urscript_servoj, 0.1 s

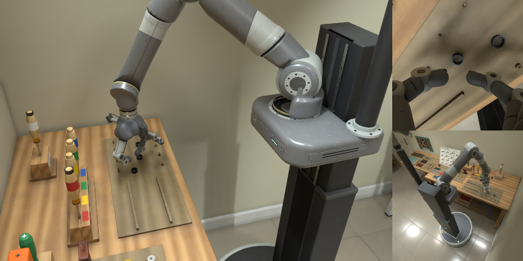R joints 35 48 6 105 -17 31 110, 511 -270 922, 0 0 -100, -78 -62 0, 25, tips 0 -25 158, 30 124 158, 0 23 160, -30 125 157. Torso joints 916. Base. Camera 631 819 1721, -26 -80 -54, -95 31 1
servoj([0.6176, 0.8388, 0.0974, 1.8394, -0.2997, 0.5476, 1.9221])
rq_move(214)
set_thumb([0.000, -0.025, 0.158])
set_index([0.030, 0.124, 0.158])
set_middle([0.000, 0.023, 0.160])
set_ring([-0.030, 0.125, 0.157])
set_torso([0.916])
set_base([0.000, 0.000, 0.0000])

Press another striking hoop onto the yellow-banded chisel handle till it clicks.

servoj([0.6153, 0.8537, 0.0897, 1.8390, -0.2962, 0.5245, 1.9273])
rq_move(213)
set_index([0.030, 0.126, 0.156])
set_base([0.000, 0.000, 0.0002])
